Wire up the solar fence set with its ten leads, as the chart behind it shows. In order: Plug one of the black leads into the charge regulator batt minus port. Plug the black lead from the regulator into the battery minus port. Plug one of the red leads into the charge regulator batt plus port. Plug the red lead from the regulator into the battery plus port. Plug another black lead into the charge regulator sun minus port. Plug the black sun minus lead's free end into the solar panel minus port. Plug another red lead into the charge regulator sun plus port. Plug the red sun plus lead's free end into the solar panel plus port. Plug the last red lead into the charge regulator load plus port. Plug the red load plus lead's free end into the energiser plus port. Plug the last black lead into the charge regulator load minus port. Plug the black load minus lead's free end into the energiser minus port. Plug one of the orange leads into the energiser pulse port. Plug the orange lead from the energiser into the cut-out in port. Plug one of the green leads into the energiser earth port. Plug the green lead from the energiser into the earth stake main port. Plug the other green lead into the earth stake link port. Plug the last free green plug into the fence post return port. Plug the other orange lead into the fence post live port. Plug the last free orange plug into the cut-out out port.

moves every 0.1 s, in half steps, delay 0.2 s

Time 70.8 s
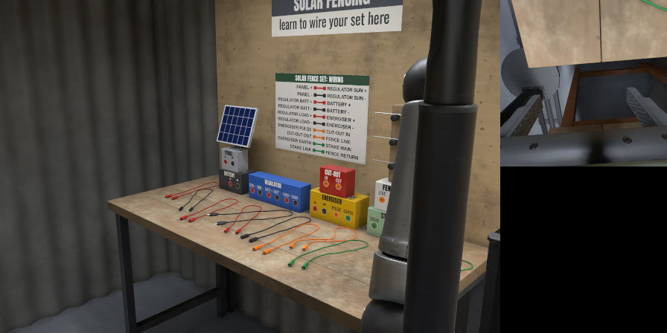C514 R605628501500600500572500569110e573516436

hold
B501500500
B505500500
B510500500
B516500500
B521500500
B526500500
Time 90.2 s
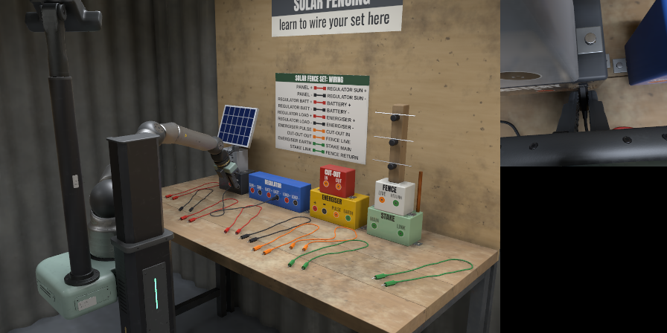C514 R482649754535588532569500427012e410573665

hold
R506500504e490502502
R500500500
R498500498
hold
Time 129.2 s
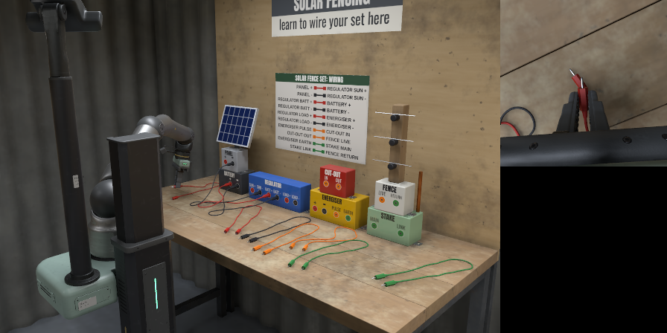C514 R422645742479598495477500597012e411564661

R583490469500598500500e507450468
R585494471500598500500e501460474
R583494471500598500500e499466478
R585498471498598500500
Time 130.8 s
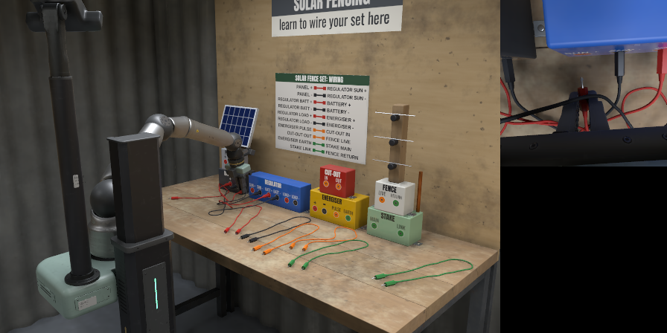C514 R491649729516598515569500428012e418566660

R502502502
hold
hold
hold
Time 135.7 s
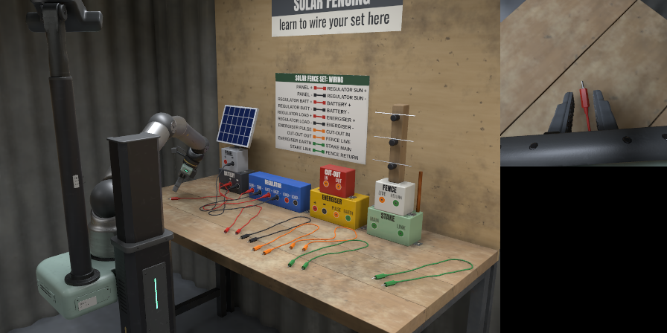C514 R415648738448585496493500600025e421566659

hold
R500524500
R500546500
R500544500
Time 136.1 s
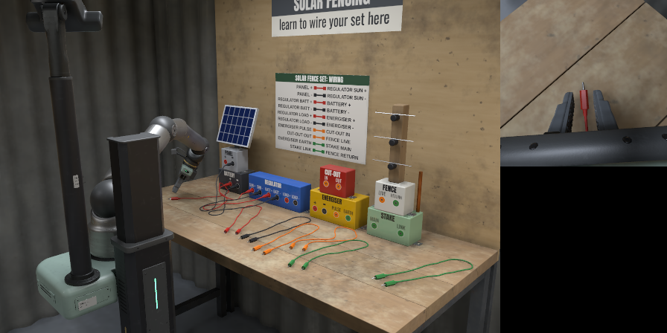C514 R415649738447585495490500600025e421568660

R500526500
R500512500
hold
hold
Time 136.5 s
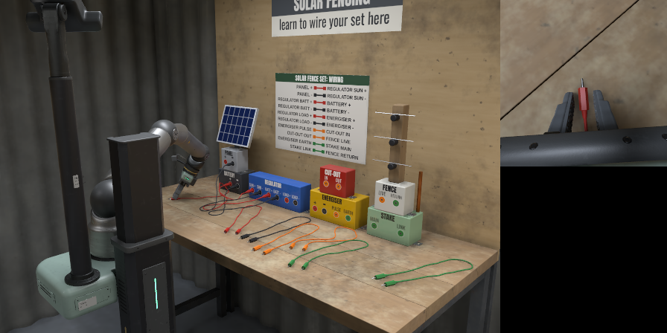C514 R414657738447585495490500600025e422572661

hold
R500500500500500500475
hold
hold
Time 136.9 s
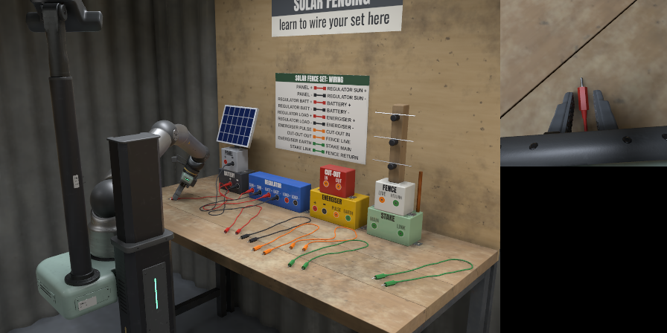C514 R415657738447585495491500600025e422572662

hold
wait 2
R500490500
R502478500500502500500
R508462502500516500500
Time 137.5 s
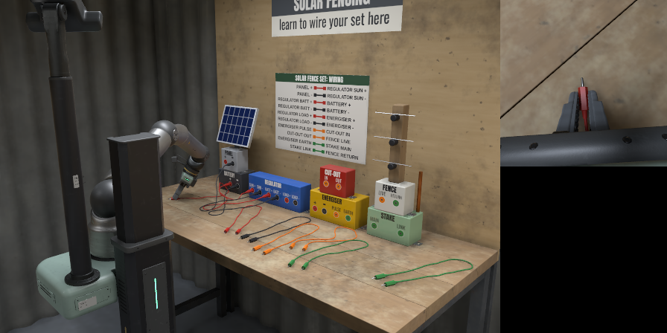C514 R415657738447585495491500600012e422572662

R514446506500536500500
R526434511500562500500e491420462
R536432515500584500500e481408453
R545434517500594500500
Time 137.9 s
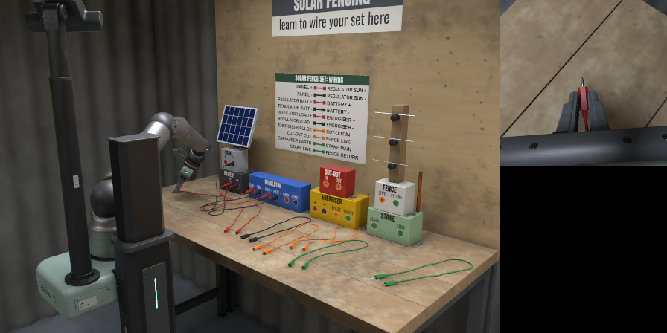C514 R418646740448585510518500598012e421560656

R551440520500596498500
R555444522500598498500
R559448522498598500500
R563452524498598500500
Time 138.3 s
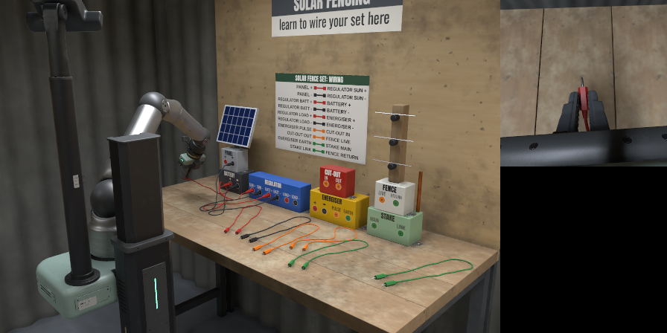C514 R427634744465585539574500568012e417545647

R565458528498598500500
R567466532500598498500
R571476536498598498500
R569484540498594500500e426582566
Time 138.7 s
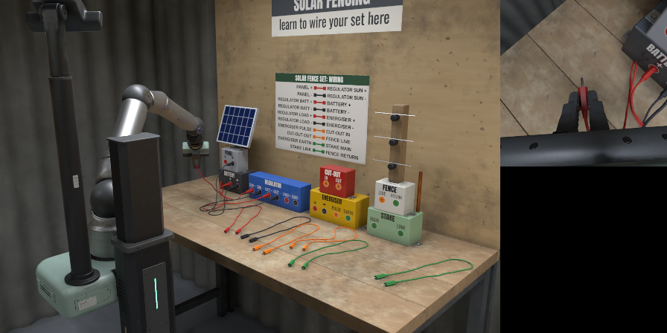C514 R442623749500586552600501499012e404539644

R565496544500588498500
R555508544500566498500
R545518537500538498500
R533520525500518500500
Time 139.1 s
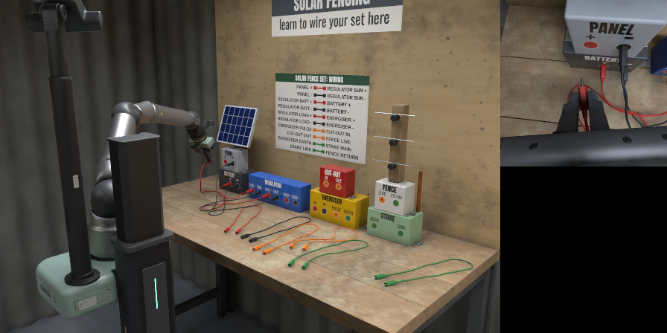C514 R456620758533586540577500436012e390555657

R517516517
R508508506
R502502502
hold
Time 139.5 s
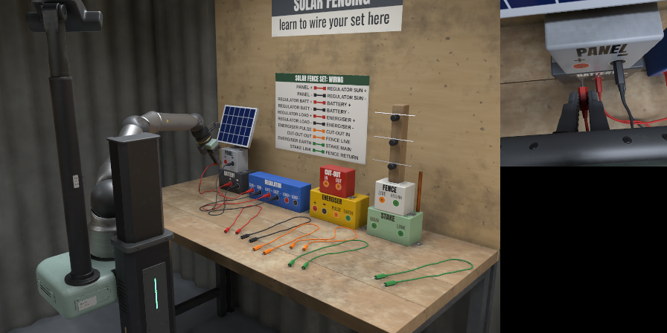C514 R463624763537586535568500427012e396568664

hold
hold
R508500504
R516500511
R518500515
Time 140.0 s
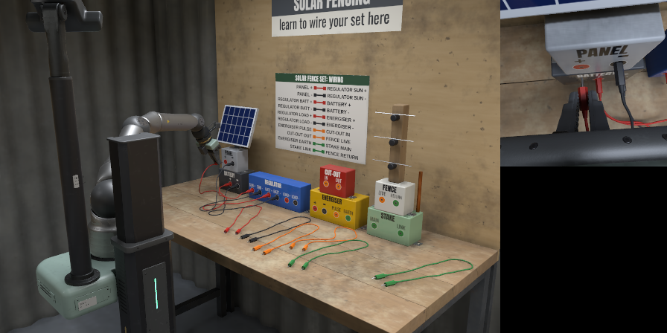C514 R463624763537586535568500427012e396568664

R515498517
R521498521
R527500523
R519500517
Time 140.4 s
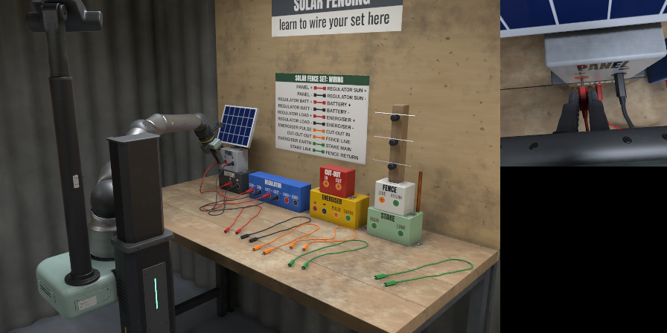C514 R466624766537586535568500427012e402572665

hold
R512500510504500496500
hold
R512500508
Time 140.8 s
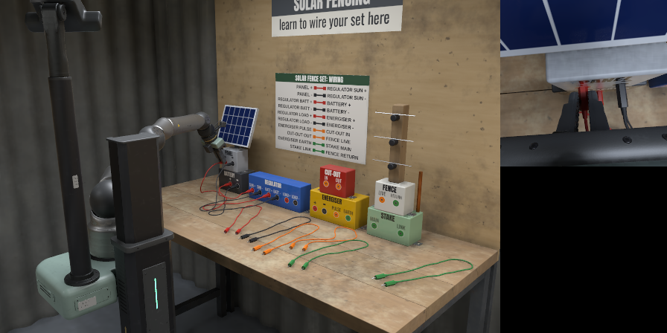C514 R468624768536587534568500427012e409577666

R506500504
R500500498
R500500496
hold
hold
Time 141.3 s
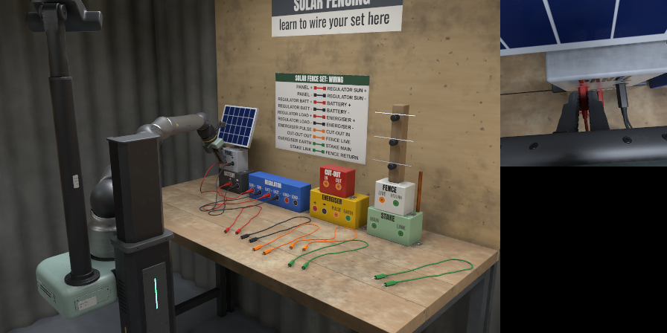C514 R468624768537586535568500427012e406575666

R502500498498502500513
hold
R502498498
R496492500
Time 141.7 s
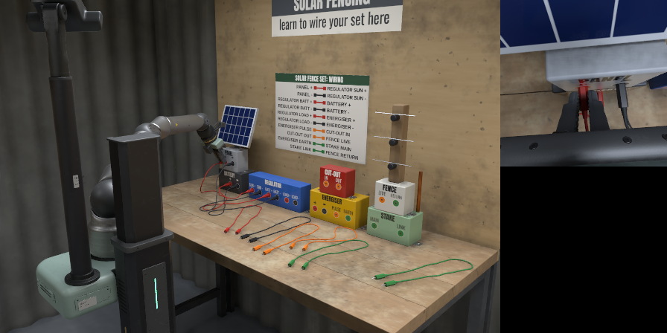C514 R468624768538586535568500427025e406575666

R492486494
R487482484
R479476457500506500500
R474474431500514500500
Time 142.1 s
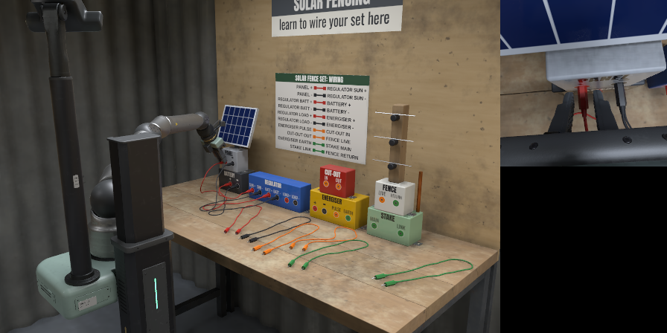C514 R467622767538586535568500427025e405574666

R477484403500534500500
R488500386500556500500e403466475
R496510380498568500500
R502516378498572500500
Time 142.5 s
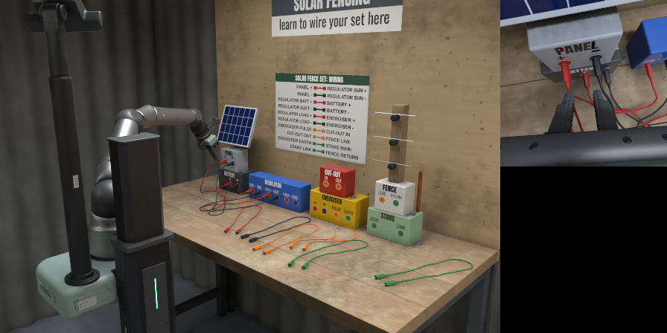C514 R463618753542586530558501418025e389560660

R508522378498574500500
R510524380498574500500
R512526380498574500500
R514528378500574500500e480532511
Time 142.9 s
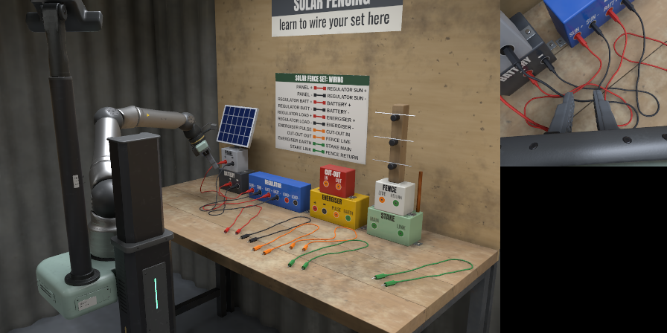C514 R463621726551586505509501400025e373559656

R516530380500574500500
R518532383498574500500
R520532383498574500500
R520532383500574500500
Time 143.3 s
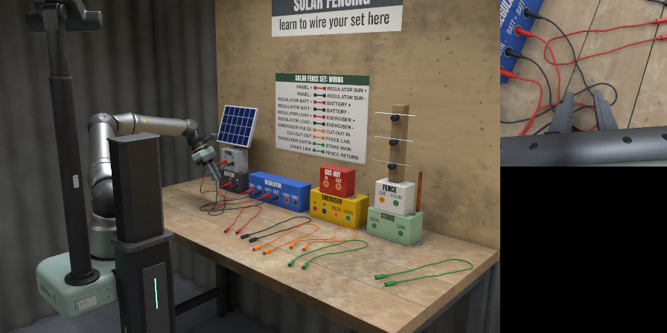C514 R466627700546586478455501411025e368565658

R520534383500574502500
R522536385500572502500e545530523
R524538387500572500500
R522540391500572500500
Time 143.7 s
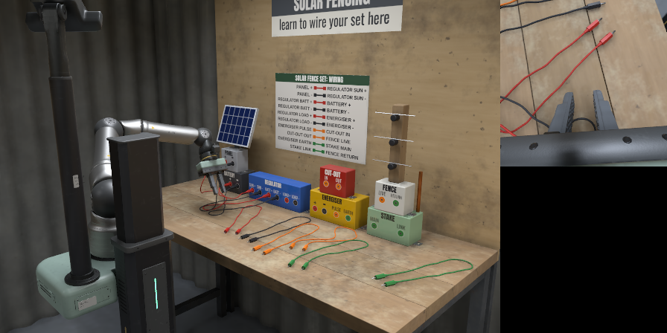C514 R470634674526586457414500449025e374569662

R519540403500570500500
R517540418500568500500
R512532446500552502500
R507524472500534502500
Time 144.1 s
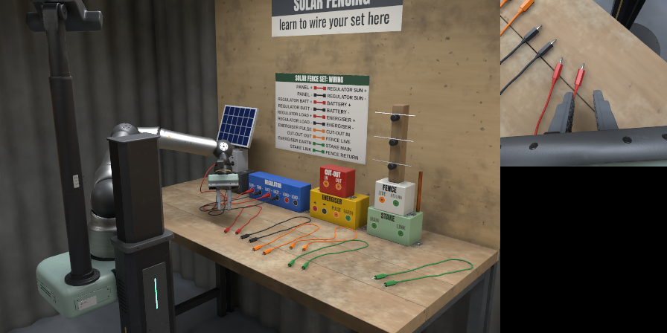C514 R475643650500587450400501502025e387575666

R502512490500516500500
R500504498
hold
hold
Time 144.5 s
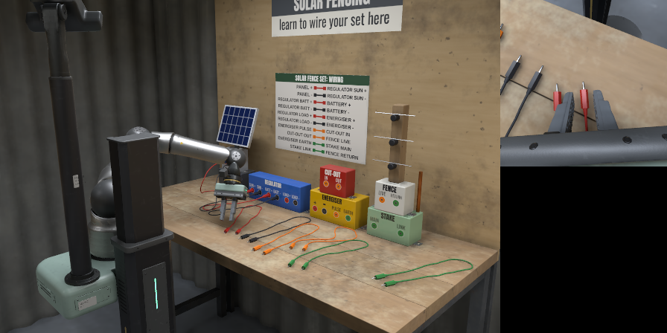C514 R477649642485587453405500530025e397579668

R500526500e500522506
R500548500
R500544500
R500526500
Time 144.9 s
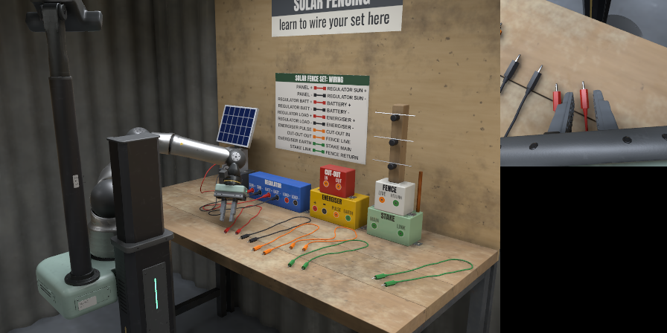C514 R477652642485587452405500530025e398582669

R500512500
hold
hold
hold
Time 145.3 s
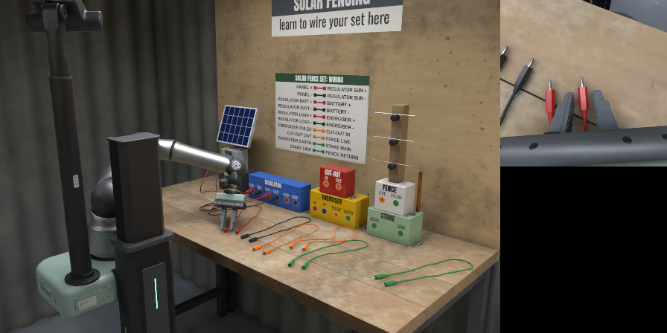C514 R477657642485587452405500530025e398584669

R500500500500500500475
hold
hold
hold
hold
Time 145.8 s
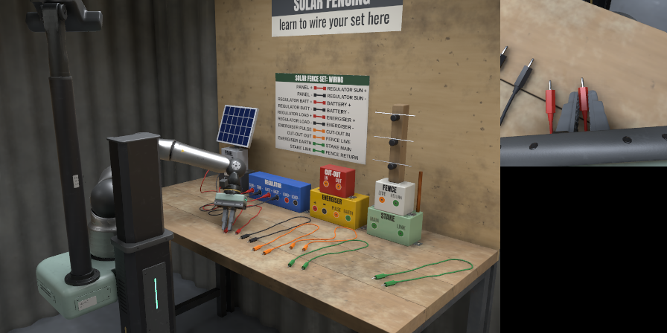C514 R477657642485587452405500530012e398584669

hold
R502490500
R504478502500498500500
R510460512500482500500
R519446523500462500500
R537448537500434500500
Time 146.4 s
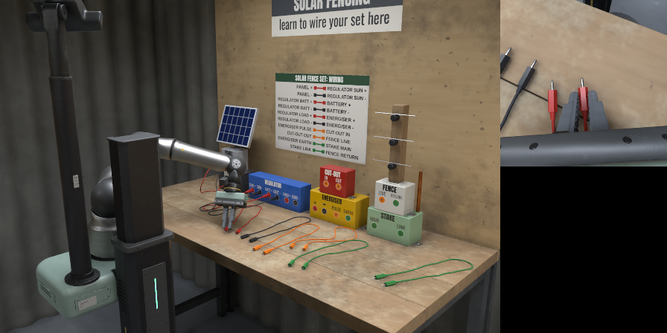C514 R477655642485587452404500529012e398583669

R552456552500410498500e462468489
R558466560500400498500e464466487
R562478562500398500500e477458483
R566488564500396500500e493448480
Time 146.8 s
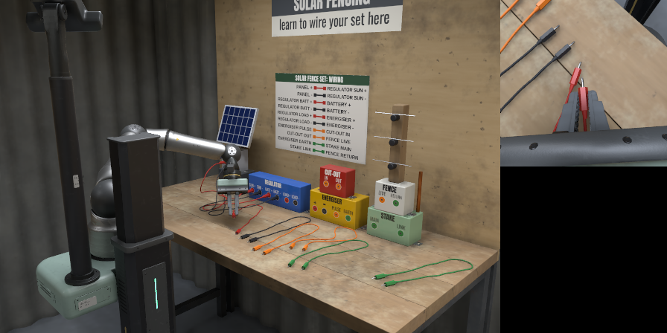C514 R485644650509587451402500482012e392575667

R564494566500396500500
R564498568502396500500
R566502566502396500500
R564508562502398502500
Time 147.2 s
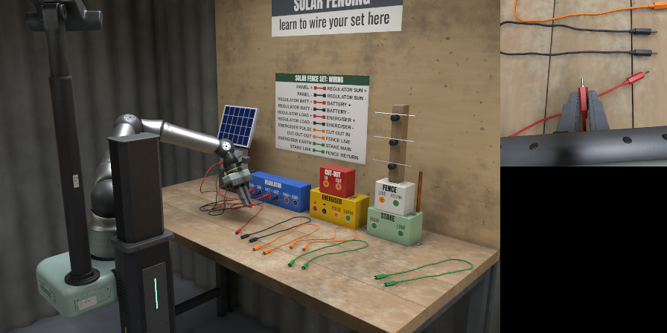C514 R499641664541587471444499417012e390564662

R562512560502402502500
R560514558502408500500
R554514556502414500500
R550516554502430502500
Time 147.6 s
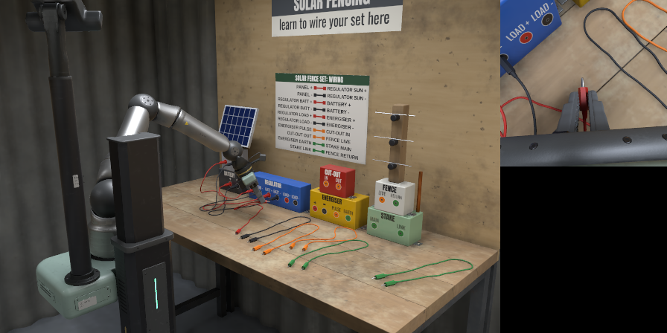C514 R514643680547587512526499403012e418543645

R551518548502452502500
R541522537502472500500
R525520523502488500500
R512512512
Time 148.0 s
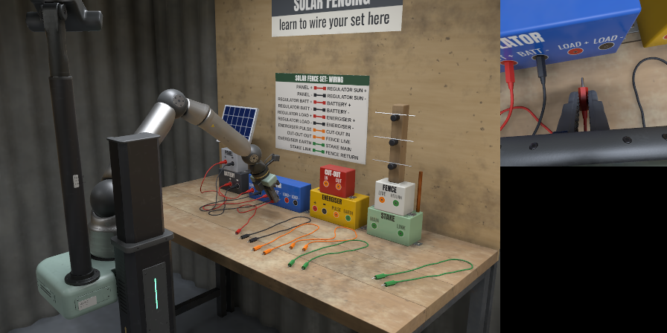C514 R524646690538587531565499424012e437543636

hold
hold
hold
R506502508
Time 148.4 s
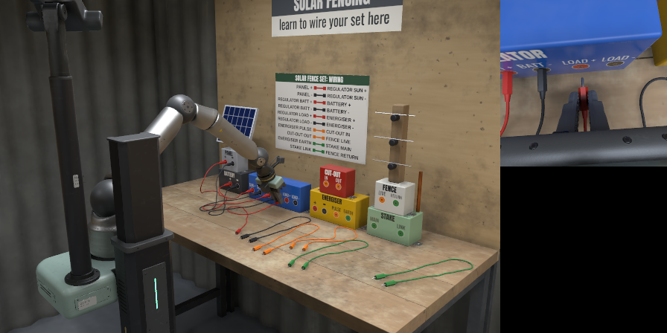C514 R528649694536587533569499427012e442547637

R512502514
R515502517
R518498515
R521500519
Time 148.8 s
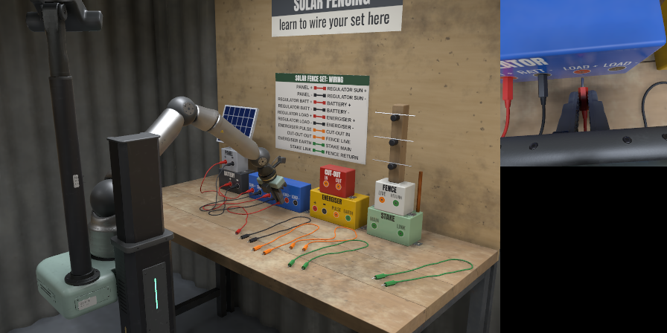C514 R530649696536587533569500427012e442549638

R525500523
R519500517
hold
hold
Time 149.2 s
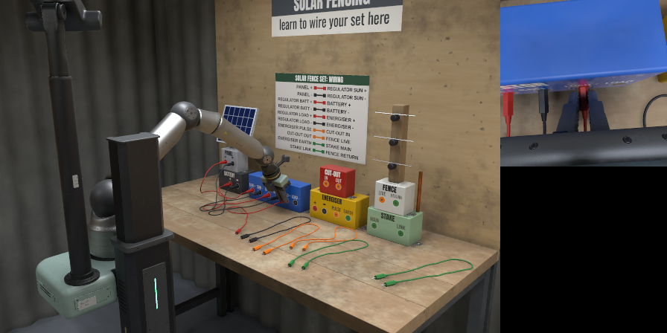C514 R533649699535588532569500427012e444553640

R504500504
R498500500
R498498498
R498498498
hold
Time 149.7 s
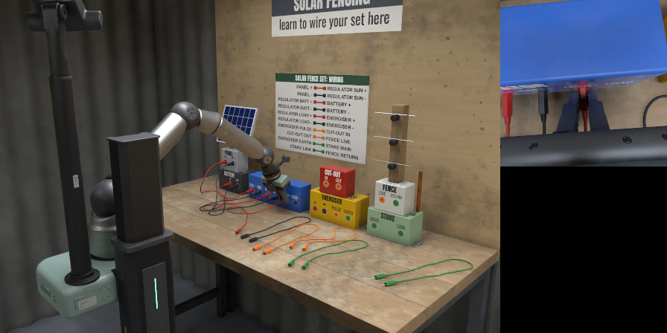C514 R533649699536587533569499427012e444553640

hold
R500498500500500500513
hold
R500496500
R498496498
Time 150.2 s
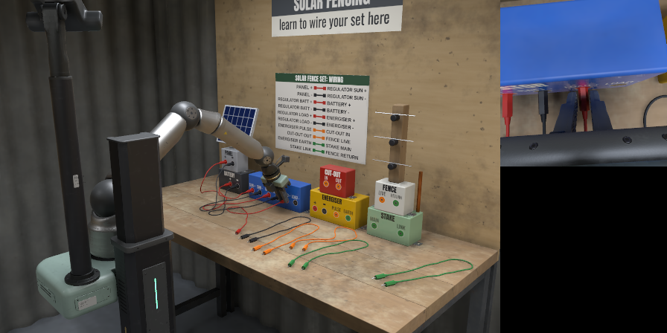C514 R533649699536587533568500427025e444553640

R494492494
R488486490500502500500
R477474477500508500500e468472499
R465468463500518500500
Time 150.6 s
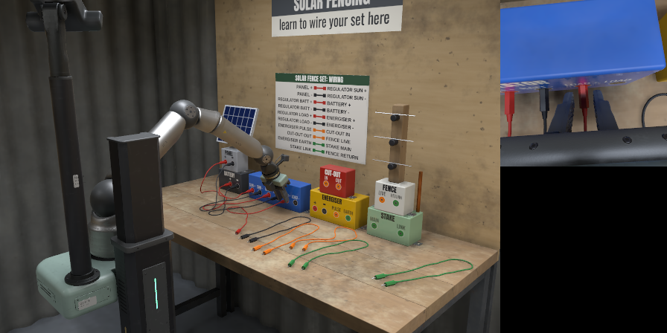C514 R532647698536587533568500427025e443551639

R454470450500544500500
R446478438500570500500
R442486434500586500500
R444492428498592500500
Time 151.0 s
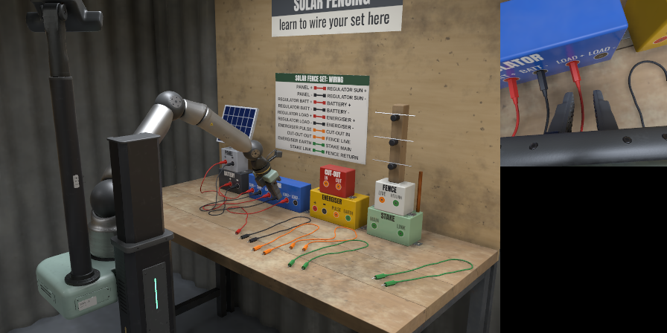C514 R524641689543587524548500413025e432544640

R444496428498594500500
R444498428498594498500
R446502426498596498500
R446504428498596500500
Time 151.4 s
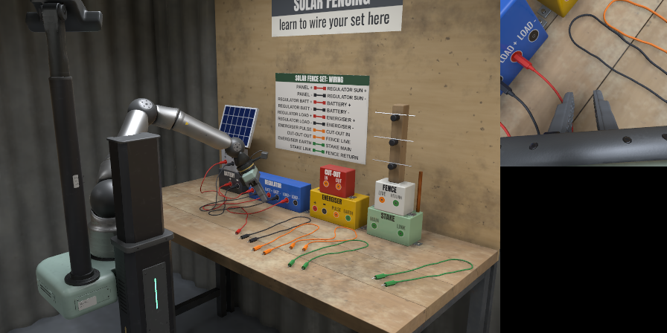C514 R511639673548587491482500402025e405551654

R446508426498594500500e481568533
R446512424498594500500e497562528
R448516426498594500500e513552520
R450520426498594500500e530542515
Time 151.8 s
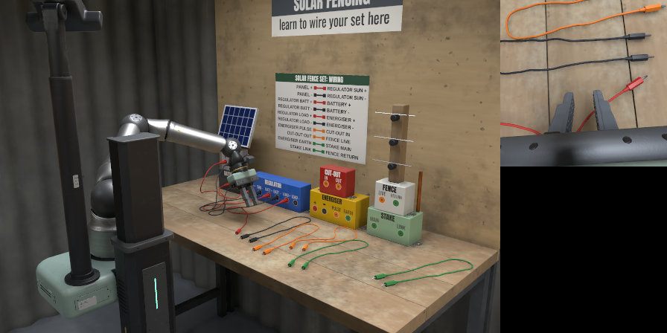C514 R500640657531587462422500438025e395566663

R456526435498594500500e544542513
R464528449500588502500e552536510
R479526467500568502500
R491520484498546502500
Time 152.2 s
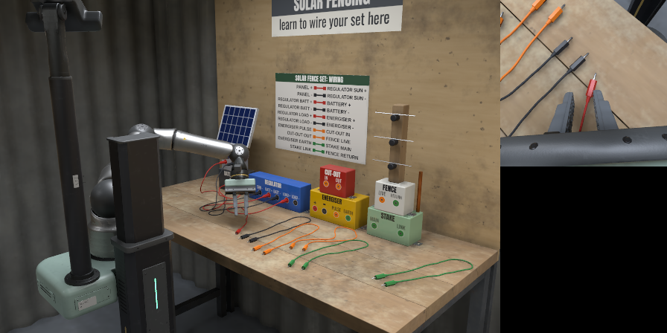C514 R489645642499587450400501504025e400576667

R496512496498524500500
hold
hold
hold
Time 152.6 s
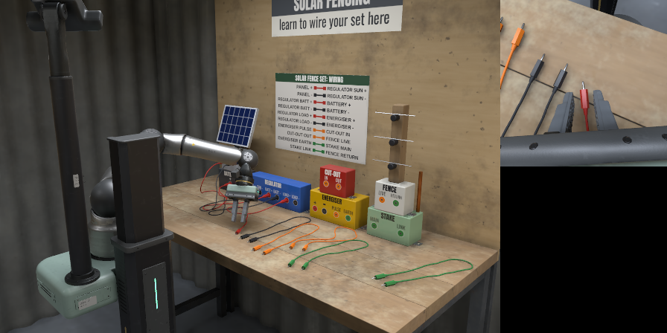C514 R487649639484586452406500533025e408580667

R500526498502498500500
R500548498502496500500
R500544500
R500526500
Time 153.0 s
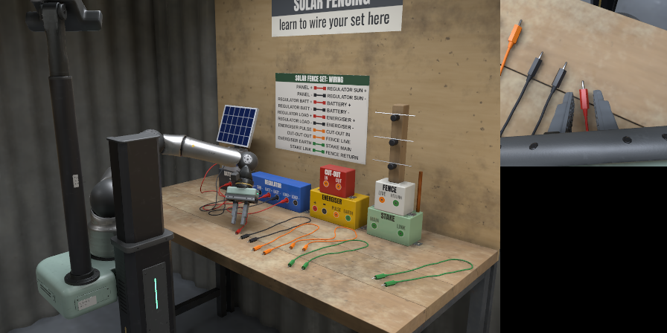C514 R487654639484587453405500532025e408582668

R500512500
hold
hold
hold
